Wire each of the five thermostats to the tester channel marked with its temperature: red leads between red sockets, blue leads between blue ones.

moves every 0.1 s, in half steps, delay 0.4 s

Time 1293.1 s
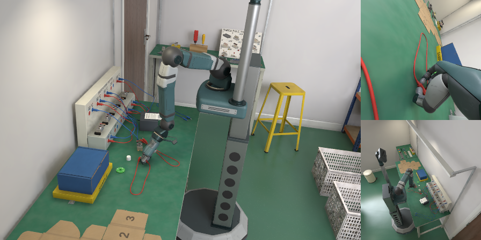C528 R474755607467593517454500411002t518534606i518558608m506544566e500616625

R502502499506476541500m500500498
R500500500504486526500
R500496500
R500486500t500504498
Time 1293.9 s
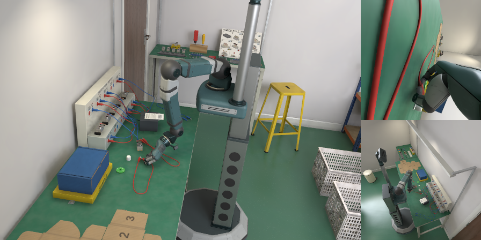C528 R473753606423563507491501400002t519534606i519557608m506545563e500630620

Rt499502500i500497499
Rm500500502
hold
Rm500500503
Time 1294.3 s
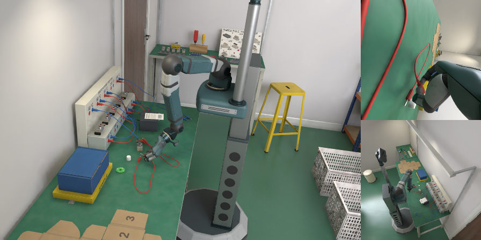C528 R473747606423563507491500400001t518534606i519557608m506545563e501624621

R502496499t500504498i501496497
R501482490500498500500t501508496i502492495
R502466480502496499500t501513493i502488492
R503448470503492498500i502487492m500500498
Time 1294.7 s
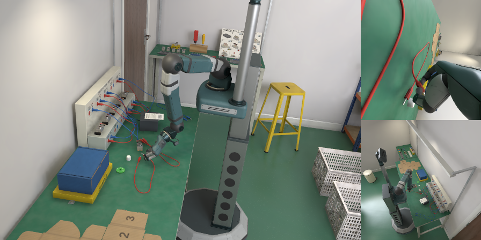C528 R473746606423563507491500400002t518534607i518557608m506544565e501623621

R504434465508490497500t501513493m500500497
R503418456510488496500t503512494
R505408447513486494500i498488493
R504398441517482494500t505513494i499486492
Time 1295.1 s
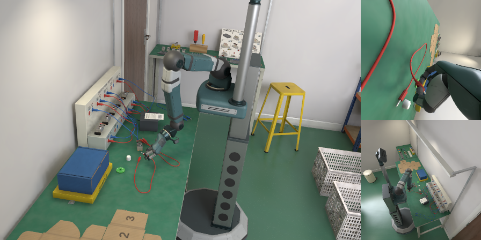C528 R473742604423563506493501400000t517535605i524556608m506545566e502619621

R504394439518482496500t504512495i500487492
R504392441519482493500t504513493i503486491m500501499
R505392443519482493500t503512494i503487492
R504388446522482494500t502514493i503486491
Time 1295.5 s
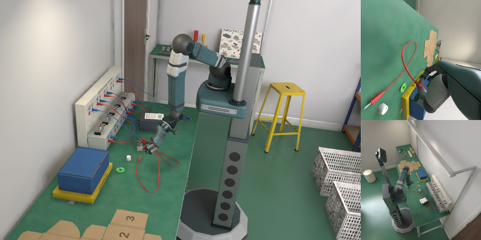C528 R474725594424565504503509400000t516536605i520556608m506545564e512600622

R504386450522482494500t502513493
R506384456524482492500t502514493
R506384464524484492500t502516491i503484489
R505382471524484492500t502519489i504482487
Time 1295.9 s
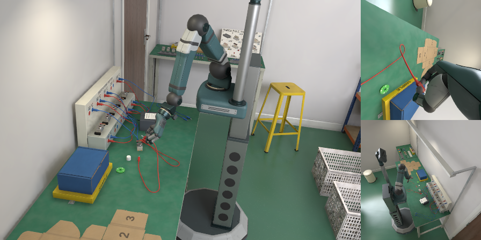C528 R475703582426567503516522404000t519535606i518556608m506545563e527579631

R504380476524484492500t503521486i505479484
R506380482525484491500t503523485i505477482
R504380488524486490500t504525483i506476480
R504380495524486490500
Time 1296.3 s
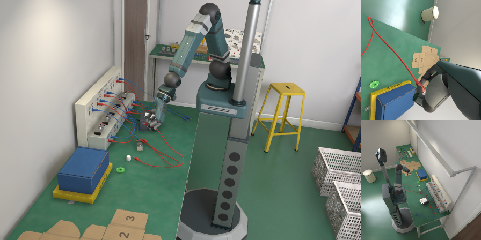C528 R476679574429570505529536411000t519536606i519556608m506546563e540567641

R503378505523486491500
R504382521523488491500
R506386536521490489500
R508396554521492489500
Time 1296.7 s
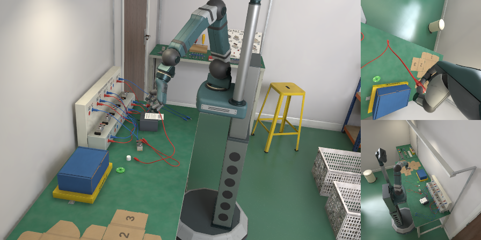C528 R477654570432573510541548422000t518536605i519556608m506545563e547562648

R509406572521494489500
R511422590520498487500
R511438601520502487500
R512454610518504487500
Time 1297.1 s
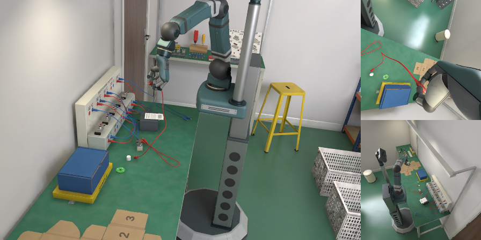C528 R479630575436575515550556435000t518536605i519556608m506545563e550561652

R511466616516506488500
R513474619515508486500
R514478621515510486500
R513480619513514487500
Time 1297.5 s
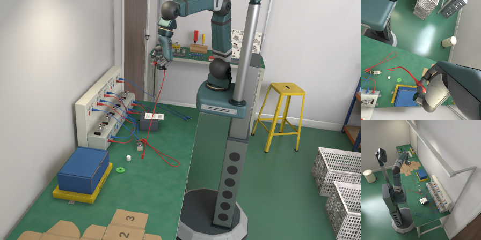C528 R482614594441577524556560443000t518536605i519556608m506545563e554558659

R512480617510518486500
R512482610508520490500
R511484597505522492500
R509486579502520496500
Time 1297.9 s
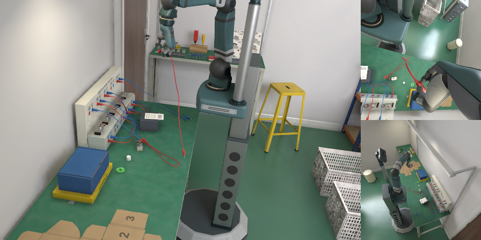C528 R485609615448579533558561446000t519536605i519556608m506545563e560557669

R507490561501518497500
R503496536
hold
R500502500500502500500t503522487i505478483
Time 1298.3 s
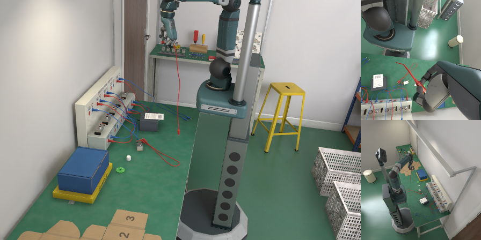C528 R489604639459580544554560442000t519536605i519556608m506545563e568556675

R499502498t502518490i504481486m500500498
Rt502514493i504484489
Rt502511495i503487491
Rm500500501
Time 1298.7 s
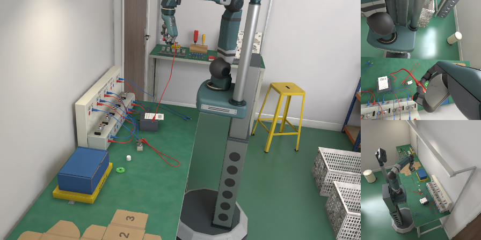C528 R490603645462580546551560439000t519536605i519556608m506545563e571557676

hold
hold
hold
hold
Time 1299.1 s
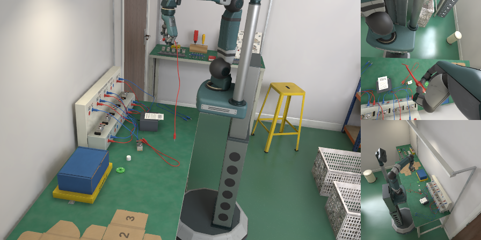C528 R490603645462580547550560438000t519535606i519556608m506545561e571557676

hold
hold
hold
hold
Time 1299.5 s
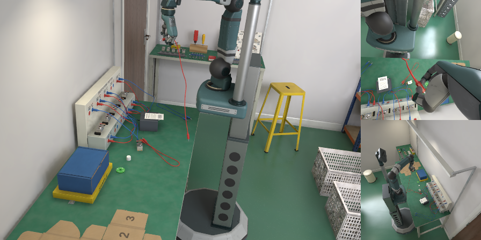C528 R490603645462580547550560438001t519535606i519556608m506546562e571557676

hold
hold
hold
hold
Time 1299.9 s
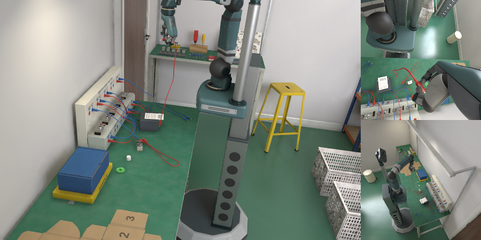C528 R490603645462580547550560438001t519535606i519556608m506546562e571557676

hold
hold
hold
hold
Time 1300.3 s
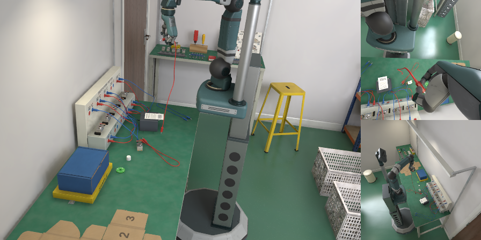C528 R490603645462580547551560438001t519535606i519556608m506546562e571557676

hold
hold
hold
hold
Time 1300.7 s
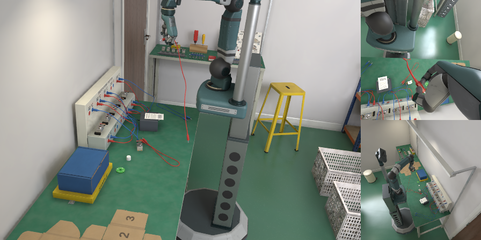C528 R490603645462580547550560438001t519535606i519556608m506546562e571557676

hold
Rt500512494
hold
hold
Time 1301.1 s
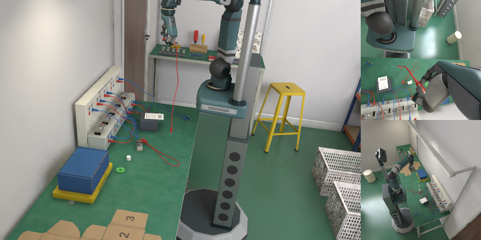C528 R490603645462580547550560438001t519535606i519556608m506546562e571557676

hold
hold
hold
hold
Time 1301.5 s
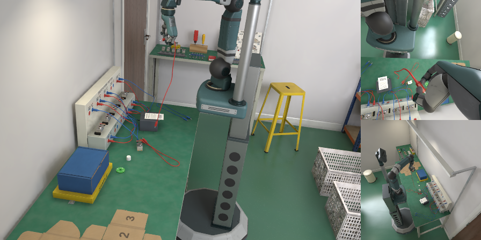C528 R490603645462580547551560438001t518535606i519556608m506546562e571557676

hold
hold
hold
hold
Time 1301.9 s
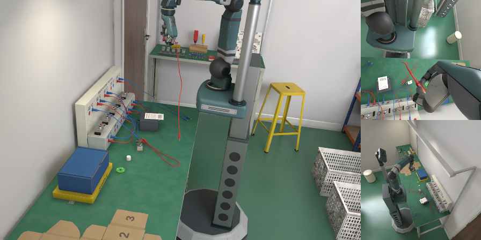C528 R490603645462580547550560438001t518535606i519556608m506546562e571557676

hold
hold
hold
hold
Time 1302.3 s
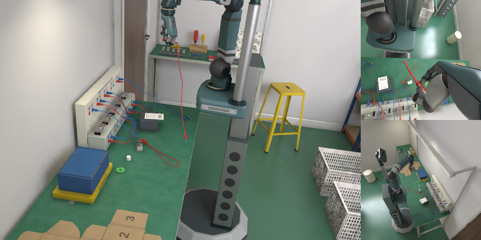C528 R490603645462580547550560438001t518535606i519556608m506546562e571557676

hold
hold
hold
hold
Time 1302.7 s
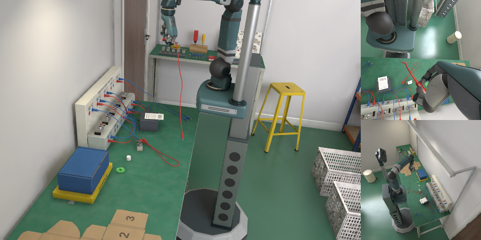C528 R490603645462580547550560438001t518535606i519556608m506546562e571557676

hold
hold
hold
hold
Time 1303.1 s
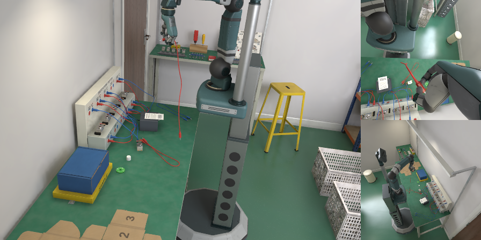C528 R490603645462580547550560438001t518535606i519556608m506546562e571557676

hold
hold
hold
hold
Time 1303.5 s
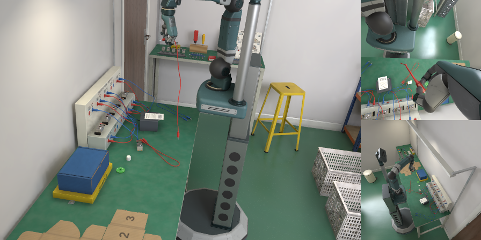C528 R490603645462580547550560438001t518535606i519556608m506546562e571557676

hold
hold
hold
hold
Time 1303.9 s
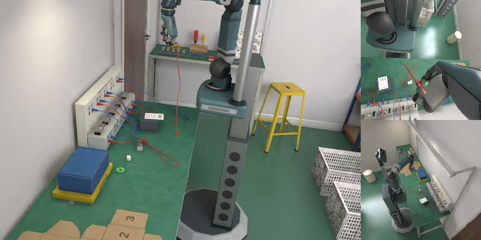C528 R490603645462580547550560438001t518535606i519556608m506546562e571557676

hold
hold
hold
hold
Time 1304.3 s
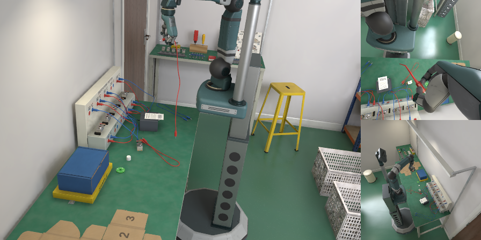C528 R490603645462580547550560438001t518535606i519556608m506546562e571557676

hold
hold
hold
hold
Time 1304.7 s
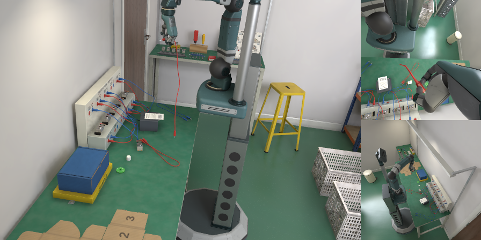C528 R490603645462580547550560438001t518535606i519556608m506546562e571557676

hold
hold
hold
hold
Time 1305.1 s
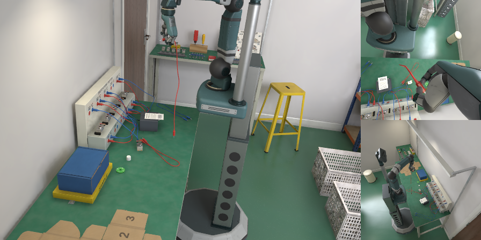C528 R490603645462580547550560438001t518535606i519556608m506546562e571557676

hold
hold
hold
hold
